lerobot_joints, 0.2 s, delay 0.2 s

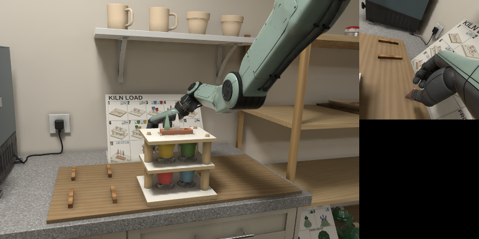R joints 31 41 48 41 -73 -57, 730 -209 90, 0 22 -97, 92 38 9, 15, tips 19 39 149, 30 73 150, 8 73 150, -14 48 79. Torso joints 825. Base. Camera -67 548 426, 65 -73 -20, -74 -67 4
{"j1.pos": 30.8, "j2.pos": 40.7, "j3.pos": 47.7, "j4.pos": 41.4, "j5.pos": -73.4, "j6.pos": -56.8, "grip.pos": 13, "thumb_x.pos": 19.2, "thumb_y.pos": 39.2, "thumb_z.pos": 149.0, "index_x.pos": 30.3, "index_y.pos": 73.1, "index_z.pos": 149.6, "middle_x.pos": 8.5, "middle_y.pos": 73.3, "middle_z.pos": 150.1, "ring_x.pos": -13.6, "ring_y.pos": 48.4, "ring_z.pos": 79.5, "t1.pos": 824.8, "forward.pos": 0.0, "left.pos": 0.0, "turn_left.pos": 0.0}

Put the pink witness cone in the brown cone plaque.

{"j1.pos": 30.5, "j2.pos": 41.9, "j3.pos": 38.7, "j4.pos": 43.2, "j5.pos": -67.4, "j6.pos": -62.2, "grip.pos": 13, "thumb_x.pos": 19.0, "thumb_y.pos": 39.0, "thumb_z.pos": 149.0, "index_x.pos": 30.3, "index_y.pos": 73.2, "index_z.pos": 149.6, "middle_x.pos": 8.4, "middle_y.pos": 73.2, "middle_z.pos": 150.1, "ring_x.pos": -13.2, "ring_y.pos": 48.4, "ring_z.pos": 79.7, "t1.pos": 824.8, "forward.pos": 0.0, "left.pos": 0.0, "turn_left.pos": 0.0}
